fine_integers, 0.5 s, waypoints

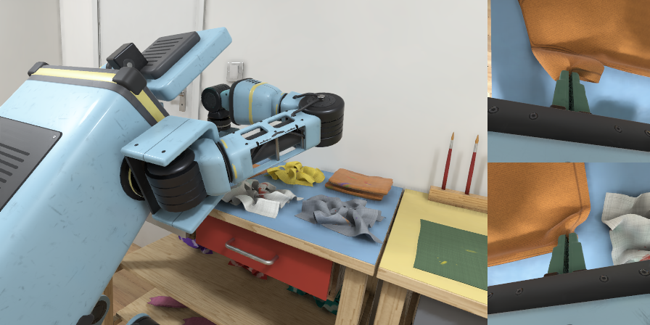R 448 -131 834, 23 -1 -97, -4 -100 0, 3. L 419 150 880, 19 -1 -98, -2 -100 1, 3. Base. Camera -286 -615 1058, 85 47 -23, 50 -86 9
44786,-13138,83359,31129,-573,3575,348,41945,14954,88007,31190,-351,3043,300,0,0,0

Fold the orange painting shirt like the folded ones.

43630,-13159,83394,31106,-505,3558,598,40766,14944,88051,31148,-355,3100,546,1208,1,0
